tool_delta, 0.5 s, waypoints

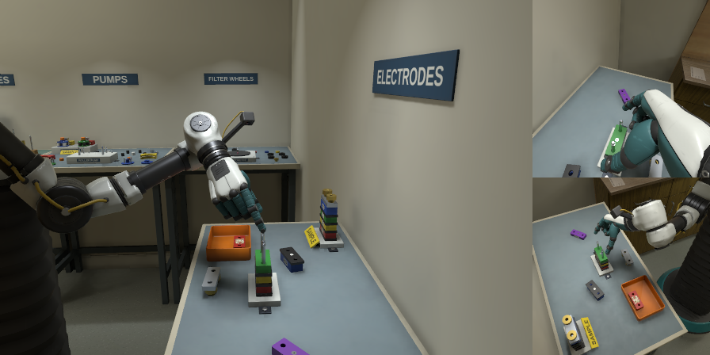R -16 267 702, 53 85 4, 8 0 -100, 62, tips 15 -6 124, 15 99 126, 6 44 74, -10 40 65, -21 39 60. Base. Camera 432, 0 26 97, 100 0 0

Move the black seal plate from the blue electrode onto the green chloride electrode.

R497426509513500478500t500500500i500501500m500500500r500500500l500500500 B500500500
